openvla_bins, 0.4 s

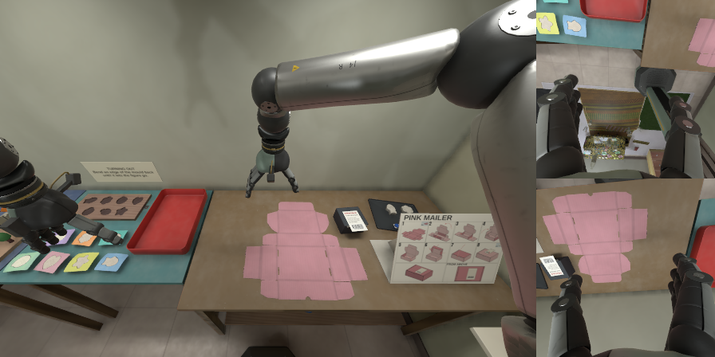R 12 31 561, 0 75 66, -100 0 0, 126, tips 0 -75 145, 23 74 147, 0 74 147, -23 74 147. L -431 142 416, 0 75 66, 100 0 0, 126, tips 0 76 145, 23 -74 147, 0 -74 147, -23 -74 147. Base. Head 0 41. Camera 801, 0 -75 -66

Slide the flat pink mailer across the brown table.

188 169 173 129 116 144 255 128 128 128 128 128 128 128 128 128 128 128 128 129 128 128 128 128 128 255 128 128 128 128 128 128 128 128 128 128 128 128 128 128 128 128 128
